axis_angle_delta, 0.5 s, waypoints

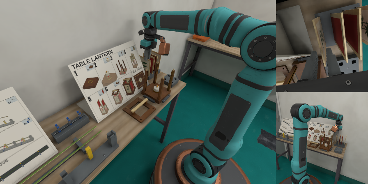R 652 -93 937, 0 1 -100, 15 -99 -1, 19. Base. Camera 82 524 1372, 54 -53 -66, -66 -75 6

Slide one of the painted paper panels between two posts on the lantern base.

position: 0.0 0.0 -1.6; rotation: -0.41 -0.45 0.79 0.2
base: 0.0 0.0 0.0
